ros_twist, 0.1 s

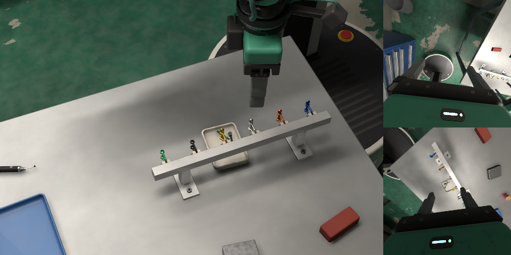R 399 -460 170, 1 0 -100, 87 -49 1, 66. L 573 -73 321, 0 0 -100, 0 -100 0, 110. Camera 884 -813 887, -52 26 -82, 47 88 -1

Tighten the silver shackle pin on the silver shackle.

right_twist: {linear: {x: 0.000, y: 0.001, z: 0.012}, angular: {x: 0.00, y: 0.00, z: 0.00}}
right_gripper: {position: 0.066}
left_twist: {linear: {x: 0.000, y: 0.000, z: 0.000}, angular: {x: 0.00, y: 0.00, z: 0.00}}
left_gripper: {position: 0.110}
